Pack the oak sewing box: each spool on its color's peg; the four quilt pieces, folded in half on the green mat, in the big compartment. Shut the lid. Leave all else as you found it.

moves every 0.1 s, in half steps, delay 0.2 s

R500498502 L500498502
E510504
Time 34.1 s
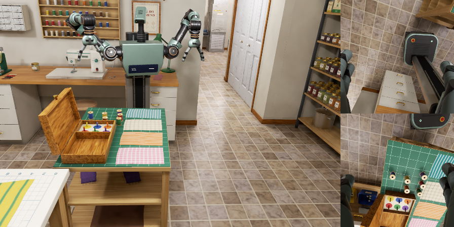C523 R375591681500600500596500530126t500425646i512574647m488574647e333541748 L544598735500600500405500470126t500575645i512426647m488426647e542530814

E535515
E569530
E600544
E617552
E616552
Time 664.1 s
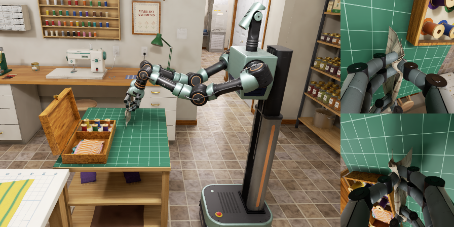C523 R443646635460591486592540497000t500495646i512505648m488506648e540616662 L444646611459591509409461486000t500507647i512493647m488493648e543616592

R500500500 L500500500500500504500
R502498500500500502500
hold
hold
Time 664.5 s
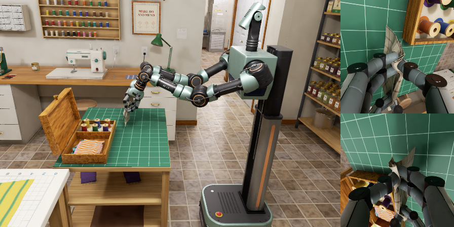C523 R441647635457589485590543496000t500495646i512505648m488506648e541617662 L442647611455589510411457486000t500507647i512493647m488494648e544617592

hold
hold
hold
R502500500
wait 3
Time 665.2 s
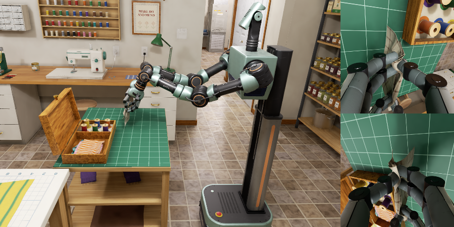C523 R441647635457589486590543496000t500495646i512505648m488506648e541617662 L443647611455589510411457487000t500507647i512493647m488494648e544618592

R504496500
hold
hold
R506500500500500498500 L506500500500500498500
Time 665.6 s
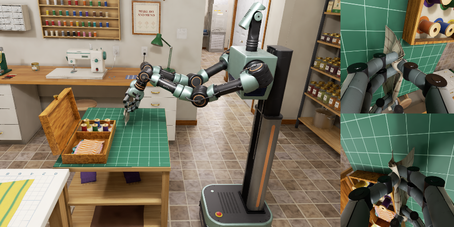C523 R441647635457589486590543496000t500495646i512505648m488506648e541617662 L443647611455589510411457487000t500507647i512493647m488494648e544618592

R508502500 L508502500
R512502500500500496500 L512506500500500496500
R516504501500500494500 L516512501500500494500
R520506501500500492500 L518512501500500492500
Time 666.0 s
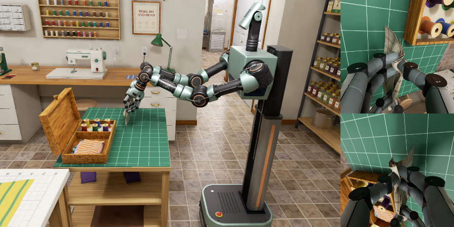C523 R442647635458590486591542496000t500495646i512505648m488506648e541617662 L443647611456590510410458486000t500507647i512493647m488494648e544618592

R522508501500500490500 L520512501500500490500
R522506501502500490500 L524512501500498490500
R524506501502500490500 L524512501498498490500
R526506501502500488500 L526510501498500488500
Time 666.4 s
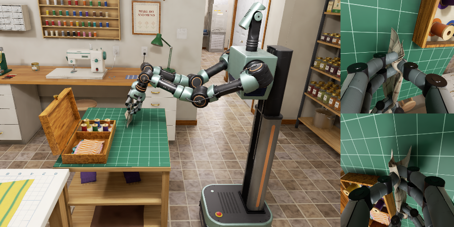C523 R446649635464592486593536496000t500495646i512505648m488506648e541618662 L447651611462592510408464486000t500507647i512493647m488494648e545618592

R526508503504502488500 L524508501496500488500
R524508501504502488500 L524508501497500486500
R524510501504500488500 L524510501498498488500
R522510501502500488500 L524510501498498488500
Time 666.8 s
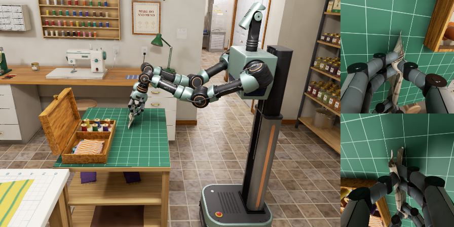C523 R451651636471595489596528496000t500495646i512505648m488506648e542618661 L452653612470595508405471486000t500507647i512493647m488494648e545619593

R522514501502500488500 L524512501498500488500
R522514503504500488500 L522512501496500490500
R522516503504500490500 L520514501496500490500
R520516501502502490500 L520514501498500490500
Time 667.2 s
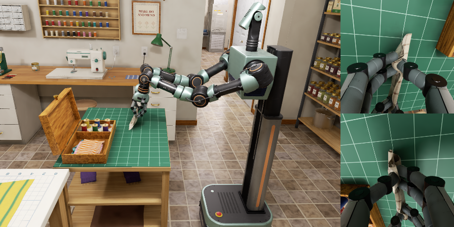C523 R455655636480598491598520497000t500495646i512505648m488506648e542617661 L456656612479597507403480486000t500507647i512493647m488494648e545618593

R518518501502502490500 L518514501498500490500
R516518501502500490500 L518518501498498490500
R518520501502500490500 L516516501498498490500
R518518503502500492500 L516516501498500490500
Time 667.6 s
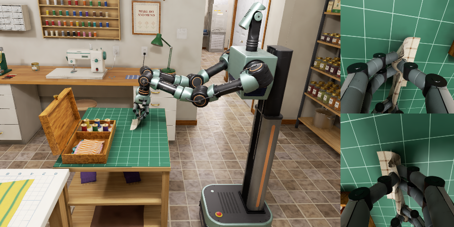C523 R458659636487599493599513497000t500495647i512505648m488506648e542617661 L460660612486599505402487486000t500507647i512493647m488494648e545618594

R516518501504500492500 L516516501498500492500
R516520501504500492500 L518518501498500492500
R516518501502500494500 L516518501498500494500
R516520503502500494500 L514518501498500494500
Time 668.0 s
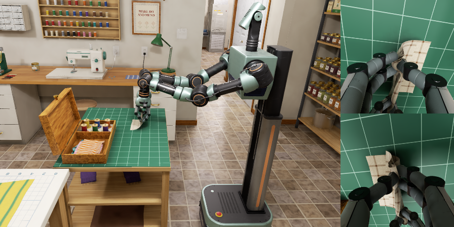C523 R462663636494600496600506497000t500495647i512505648m488506648e542617661 L463664612493600504401493485000t500507647i512493647m488494648e544617593

R516520501502500492500 L516520501498500492500
R514520501502500494500 L514518501498500494500
R512520500502500496500 L514516499498500496500
R512518500500500496500 L512516500498500496500
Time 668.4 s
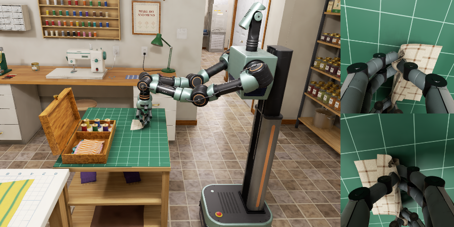C523 R464668636499600498600501497000t500495647i512505648m488506648e542617661 L465668612498600502401499486000t500507647i512493647m488494648e544617593

R512514502500500496500 L510512500500500496500
R508510502 L508506500
R506506500 L508504498
hold
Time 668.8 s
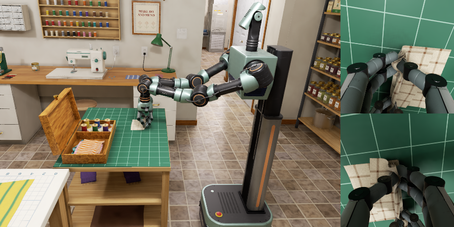C523 R466672637502600498600498497000t500495647i512505648m488506648e542618661 L467672612501600502401501485000t500507647i512493647m488494648e544617593

hold
L502498500
hold
Rt500513493i500489495m500488495 Lt500485493i500510495m500513494
Rt500498497i500504498m500503498 Lt500501498i500497499m500498498
Rt500479500i500523500m500523500 Lt500522499i500479500m500478499
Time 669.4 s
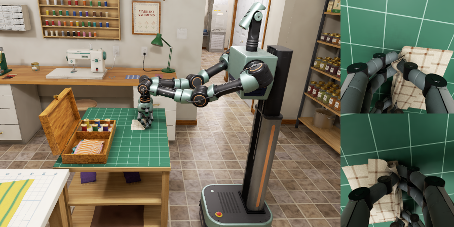C523 R466672636502600498600498497000t500495647i512505648m488506648e542618661 L468672612501600502401502486000t500507647i512493647m488494648e545618593

Rt500473500i500530500m500530499 Lt500531500i500470500m500471499
Rt500471500i500524500 Lt500528500
Ri500516499m500516499 Lt500516499m500483499
Li500494499m500492499
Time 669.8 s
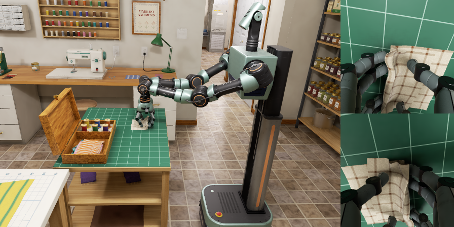C523 R466673636502600498600498497036t500474646i512526648m488527647e542618661 L467672612501600502401502485039t500529647i512472647m488473648e545618593

hold
Rt500499500
Ri500501500
hold
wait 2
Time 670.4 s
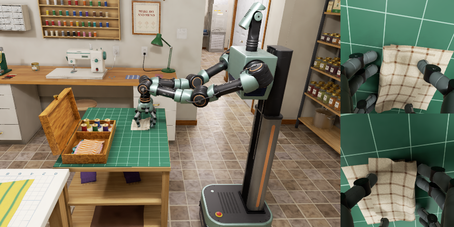C523 R466673637502600498600498497059t500461645i512538647m488538647e542618661 L468672612501600502401502485060t500539645i512462646m488462647e545618593

R504496502
R506496502 L504496500
R506494500500500498500 L506494500500500498500
R506492500 L506492500
R502490500 L502492498
R500492500500500502500 L500492498500500502500
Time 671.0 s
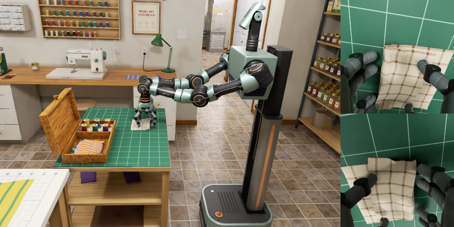C523 R467672637503600498600497497059t500461645i512538647m488538647e542618661 L468672613502600502401502486060t500539645i512462646m488462647e545618593

R498490500 L500490500
R500490500 L500490500
R498490500500500502500 L498488500500500502500
R498490502 L498490498
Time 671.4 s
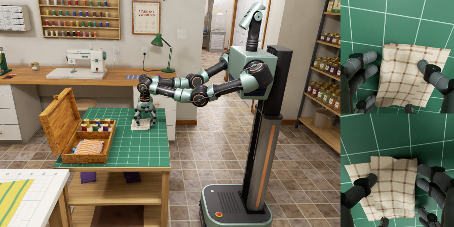C523 R466670636502600498600498497059t500461645i512538647m488538647e542617661 L467670612501600502401502486060t500539645i512462646m488462647e545617593

R500490500500500502500 L500490500500500502500
R500490500 L500490500
R502490500500500502500 L500490500500500502500
R500488502 L500490498
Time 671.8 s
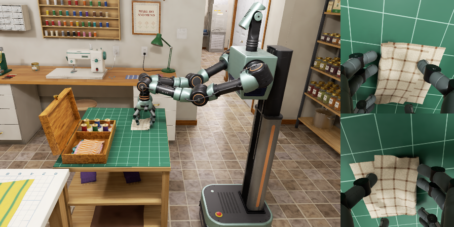C523 R465669636501600498600499497059t500461645i512538647m488538647e541616661 L466669612500600502401501485060t500539645i512462646m488462647e544616593

R502490500 L502490498500500502500
R502488500500500502500 L504488500
R504490500 L504490500
R504490500 L502490500500500502500
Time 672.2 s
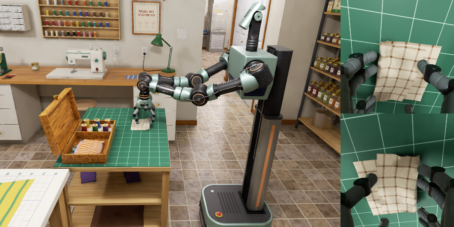C523 R464667637500600498600500497059t500461645i512538647m488538647e541616661 L466667612499600502401499485060t500539645i512462646m488462647e544616593

R502490500498500502500 L502490500
R502492500 L504492500
R504496502 L504494500
R504496502
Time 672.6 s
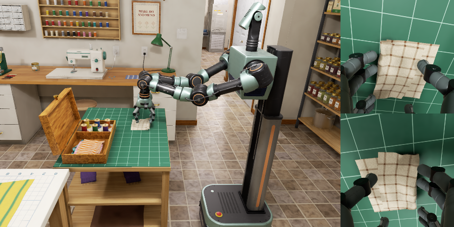C523 R464665636499600497600501497059t500461645i512538647m488538647e541616660 L465665612498600502401499485060t500539645i512462646m488462647e544616594

hold
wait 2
B506500500
B517500500
B526500500
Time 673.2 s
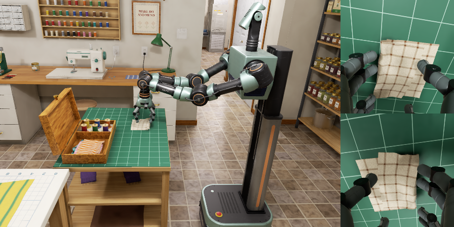C523 R464665637499600497600501497059t500461645i512538647m488538647e542617661 L466665612498600502401499485060t500539645i512462646m488462647e544616594

L494504498502500500500 B526500500
B516500500
hold
hold
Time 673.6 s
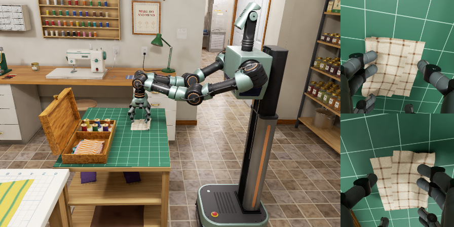C523 R455666636499600497600501497059t500461645i512538647m488538647e533616660 L456665612498600502401499485060t500539645i512462646m488462647e535616593

hold
hold
hold
hold
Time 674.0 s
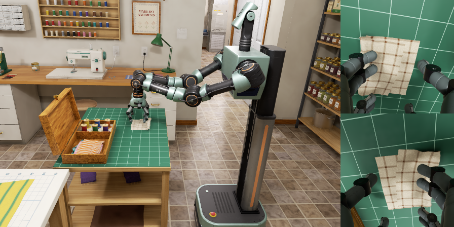C523 R456664636498600497600502497060t500461645i512538647m488538647e532618660 L457664612497600503401498485060t500539645i512462646m488462647e535618594

hold
hold
hold
hold
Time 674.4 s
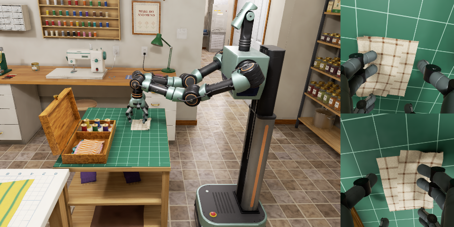C523 R454666636499600497600501497060t500461645i512538647m488538647e532617660 L455665612498600503401499485060t500539645i512462646m488462647e535617593

R502500502t500495500i500505500m500505500 L500500500t500505500i500495500m500495500
R498500504500502500500 L496500500
R498502504500504502500 L496502500500500502500
R498504506502506504500 L494504500498502504500
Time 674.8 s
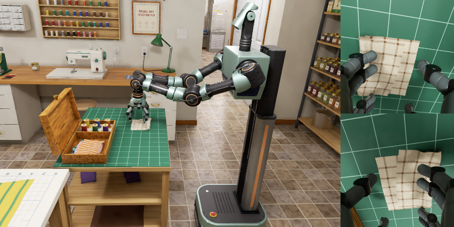C523 R455665636499600497600501497061t500460645i512538647m488538647e532617660 L456665612498600503401498485062t500540645i512461646m488461647e534617593

R500506506502508504500 L494508500
R498508504500508504500i500501500m500501500 L492508502498502504500
R500512504 L494514500
R502514504 L500514500
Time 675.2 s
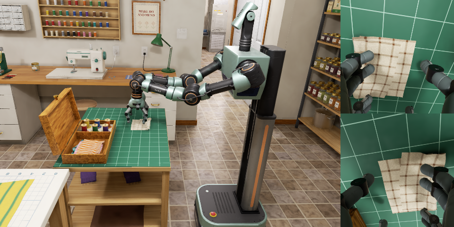C523 R453666637497600498600503493069t500456645i512542647m488542647e532617660 L454666612497600502401497486070t500544645i512458646m488457647e534615593

R502514502 L504514500
R504512500 L504512500
R504508498 L504508498
R504504498 L504504498
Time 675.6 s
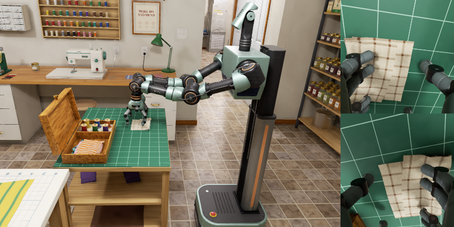C523 R453670638496600498599504491069t500456645i512543647m488543647e532618661 L453670612495600501401496487070t500544645i512458646m488457647e533615593

hold
hold
hold
R504500502
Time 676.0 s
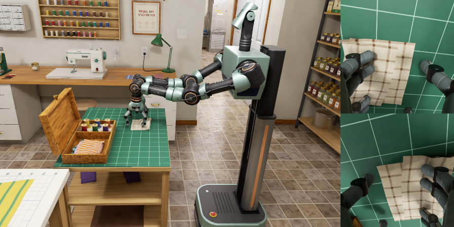C523 R453671638496600498599504491069t500456645i512543647m488543647e532619661 L453671612495600501401496487070t500544645i512458646m488457647e533615593

R504502500 L504500500
R502504500 L504502500
R502504500 L504504500
R504504502 L504504498
R504504502 L504504498
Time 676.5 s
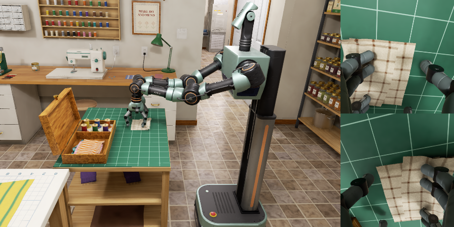C523 R453672637496600498599504491069t500456645i512543647m488543647e532619661 L453672612495600501401496487070t500544645i512458646m488457647e533615593

L504502500
R502500500 L504500500
hold
R504500500
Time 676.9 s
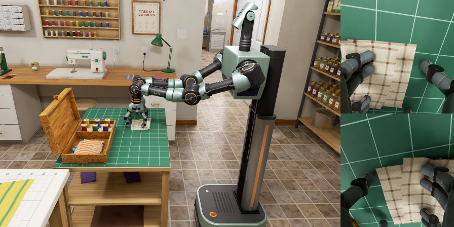C523 R453673638496600498599504491069t500456645i512543647m488543647e532619661 L453673612495600501401496487070t500544645i512458646m488457647e533615592

L504500500
Li500499500
hold
R502498500
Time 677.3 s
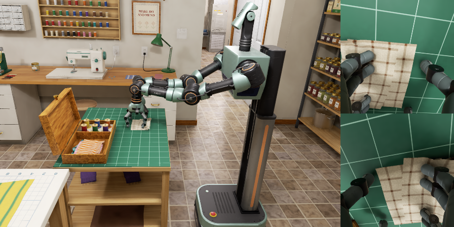C523 R453673638496600498599504491069t500456645i512543647m488543647e532619661 L453673612495600501401496487070t500544645i512458646m488457647e533615592

R498498500500500502500 L502498498
R496498500500500504500i500501500 L500498498502500502500
R494498498500498504500 L498498498502500504500
R494498498498498504500 L496498498
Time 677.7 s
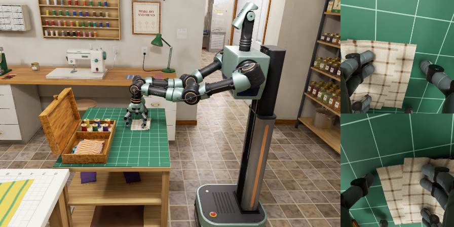C523 R452673638495600498599505491070t500456645i512543647m488543647e532618661 L452673612496600501401496487070t500544645i512457646m488457647e533615592

R492498498498498506500 L496498498500500504500i500500501
R490498500498498506500i500499500 L496498498502500506500i500501501
R492498498i500498500 L496498498i500502501
R492498498498498504500 L496500498502500504500i500503500
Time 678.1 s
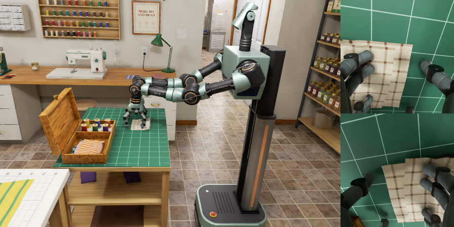C523 R450673637492600497599508492070t500456645i512545646m488543647e532618661 L451673612493600502401493487071t500544645i512454647m488457647e533615592

R490498498498498506500i500497500 L494500498500500504500i500504500
R490498500498498506500 L496498498500500504500i500505500
R490498500498498506500i500497501 L496498498502500506500
R492498498498498506500 L496498498502500506500i500504500
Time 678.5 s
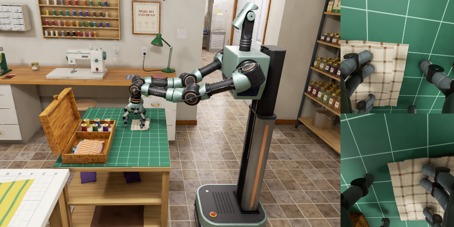C523 R448673636489599495599510493070t500456645i512544646m488543647e531617662 L450673611491600503401491487071t500544645i512455647m488457647e533615592

R492498498500500506500 L496498498
R492498498500500506500 L494498498500500504500
R490498498498498506500 L494496498502500506500
R492498500498498506500 L496498498
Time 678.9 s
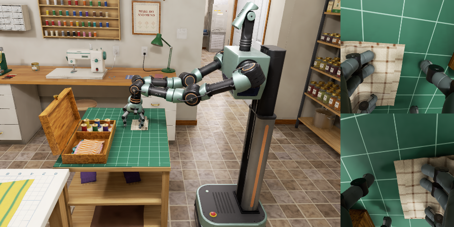C523 R445672636486599494599514494070t500456645i512543647m488543647e530616662 L448672611488599503402489487069t500544645i512458647m488457647e533616591

R492498500498498506500i500498500 L496498498502500504500i500501500
R494498500 L498498498
R496498500498498504500 L498498500500500504500
R498498500 Li500500501
